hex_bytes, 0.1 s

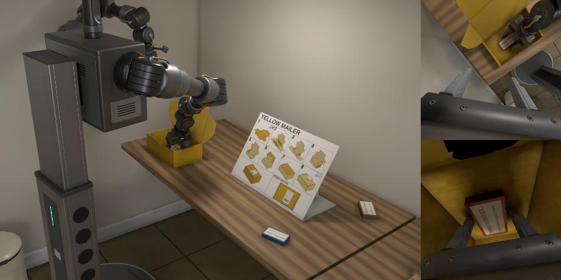R -146 866 1815, -24 91 33, -80 0 -59, 74. L -252 546 1907, 17 99 4, -24 8 -97, 75. Base. Camera 887, 1 41 91, 100 -3 0

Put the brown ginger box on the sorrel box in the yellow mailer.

7957F772680080080053E800800800800800800510800800800
